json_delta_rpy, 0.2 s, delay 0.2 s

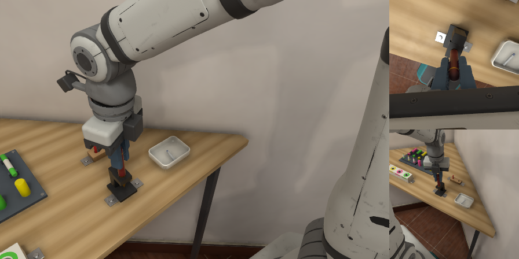R 421 178 114, 0 0 -100, 60 -80 0, 14. Camera 77 282 523, 57 -46 -68, -55 -83 10

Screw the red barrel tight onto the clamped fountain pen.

{"arm": {"rotation": {"roll": 0.0, "pitch": 0.0, "yaw": -26.1}, "grip": 0.07}}
